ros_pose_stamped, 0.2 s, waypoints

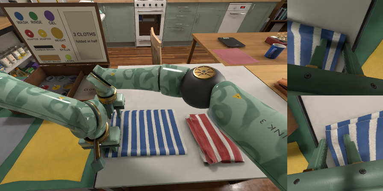R 521 132 774, 0 -1 -100, 6 -100 1, 32. L 376 125 775, 1 -4 -100, -6 100 -4, 32. Base. Head 0 46. Camera 220 0 1216, 70 0 -72, 0 -100 0
right_pose: {position: {x: 0.5209, y: 0.1316, z: 0.7744}, orientation: {x: 1.000, y: 0.029, z: 0.000, w: 0.005}}
right_gripper: {position: 0.0319}
left_pose: {position: {x: 0.3758, y: 0.1247, z: 0.7749}, orientation: {x: -0.031, y: 0.999, z: -0.022, w: 0.006}}
left_gripper: {position: 0.0319}
base: {forward: 0.0000, left: 0.0000, turn_left: 0.000}
head: {pan: 0.000, tilt: 0.800}

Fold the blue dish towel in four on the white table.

right_pose: {position: {x: 0.5214, y: 0.1317, z: 0.7721}, orientation: {x: 1.000, y: 0.029, z: 0.001, w: 0.005}}
left_pose: {position: {x: 0.3757, y: 0.1248, z: 0.7730}, orientation: {x: -0.031, y: 0.999, z: -0.022, w: 0.006}}
